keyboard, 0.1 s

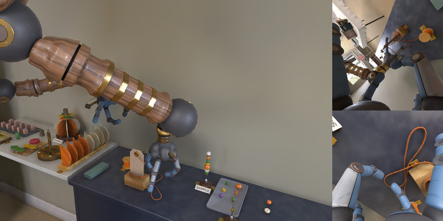R 2 720 1081, -3 100 1, -95 -3 31, 34, tips 0 -27 163, 146 0 157, 0 27 163, -144 0 159. L -186 477 1154, 55 62 -56, -57 77 29, 30, tips 0 25 163, 146 0 157, 0 -25 162, -146 0 157. Base. Camera 746, 1 35 94, 100 -3 0

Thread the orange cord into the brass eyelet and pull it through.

R> f2 x3 thumb 0 3 0 middle 0 -3 0 ring 1 0 1
